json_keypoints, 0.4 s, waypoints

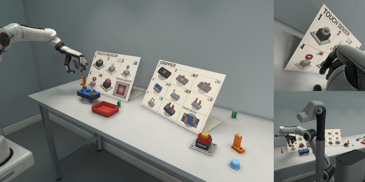R 707 111 149, -10 -19 -98, 79 -62 4, 18, tips 24 39 155, 24 94 156, 9 61 105, -14 57 94, -31 55 84. Base. Camera -186 -874 521, 80 47 -37, 50 -87 -1
{"arm": {"points": [718.4, 134.7, 266.3, 691.6, 123.0, 148.4, 721.4, 99.6, 150.1], "thumb": [23.5, 38.7, 154.8], "index": [24.3, 94.4, 156.1], "middle": [8.5, 61.5, 105.0], "ring": [-14.2, 56.8, 93.8], "little": [-30.5, 55.2, 84.2]}, "base": [0.0, 0.0, 0.000]}

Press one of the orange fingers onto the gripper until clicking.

{"arm": {"points": [799.8, 255.1, 245.5, 778.9, 218.6, 131.6, 816.0, 211.0, 133.5], "thumb": [23.0, 38.2, 154.7], "index": [24.9, 94.3, 156.1], "middle": [8.5, 61.6, 105.3], "ring": [-14.3, 56.8, 93.9], "little": [-29.9, 55.5, 84.0]}, "base": [0.0, 0.1, 0.000]}
